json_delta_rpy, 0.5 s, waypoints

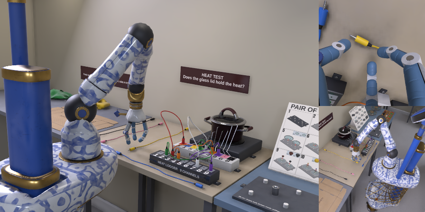R 437 12 51, 3 -1 -100, 98 -18 3, 40, tips 0 -47 147, 16 10 147, -16 9 147. Base. Camera -822 -814 590, 84 48 -24, 50 -87 4

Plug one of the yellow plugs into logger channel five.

{"arm": {"position": {"x": -0.2, "y": 2.6, "z": -28.8}, "rotation": {"roll": 0.1, "pitch": 0.0, "yaw": 0.5}, "thumb": {"thumb_x": 0.0, "thumb_y": 0.1, "thumb_z": -0.1}, "index": {"index_x": -0.1, "index_y": -0.2, "index_z": 0.1}, "middle": {"middle_x": -0.2, "middle_y": -0.3, "middle_z": 0.1}}, "base": {"forward": -0.1, "left": 0.1, "turn_left": 0.0}}
